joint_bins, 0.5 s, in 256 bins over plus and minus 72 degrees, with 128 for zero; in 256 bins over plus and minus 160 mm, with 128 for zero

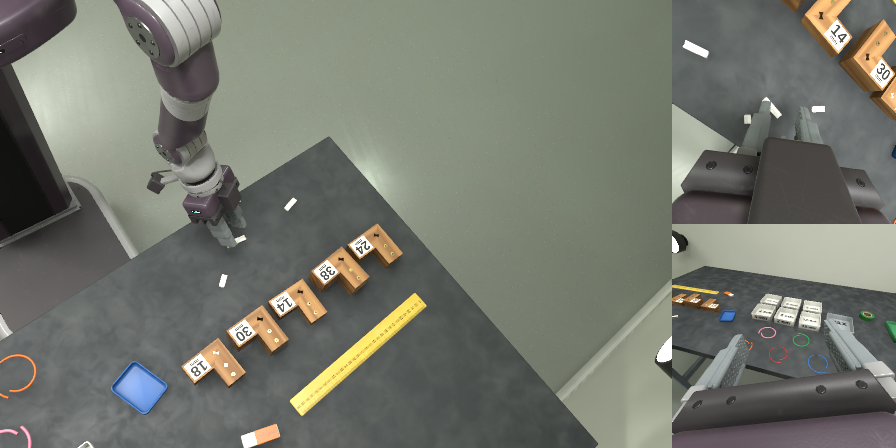R joints 82 49 41 112 -94 -72 144, 293 -328 256, 91 31 -26, 37 -90 22, 94. L joints 14 56 46 87 4 -37 18, 425 292 64, 45 16 -88, 56 -82 14, 33. Torso joints 937. Camera 809 32 1131, -25 36 -90, 57 81 17

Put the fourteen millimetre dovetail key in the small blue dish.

128 128 128 128 128 128 128 255 113 142 132 121 177 105 120 90 128
